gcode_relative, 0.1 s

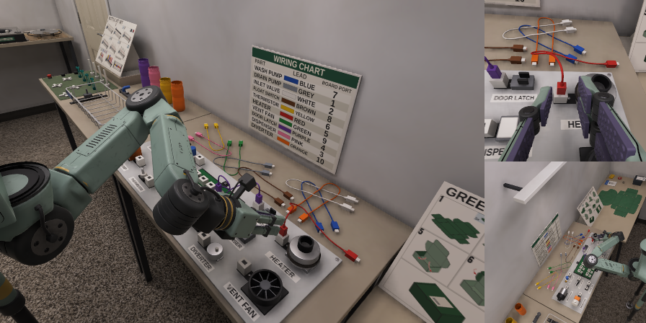R 624 -250 985, 80 -11 -59, -7 -99 9, 30. Base. Camera 271 -530 1450, 56 60 -57, 74 -67 3

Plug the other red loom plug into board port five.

G91 G1 X8.4 Y-6.8 Z12.1 A-2.2 B3.4 C-0.5 S30.2
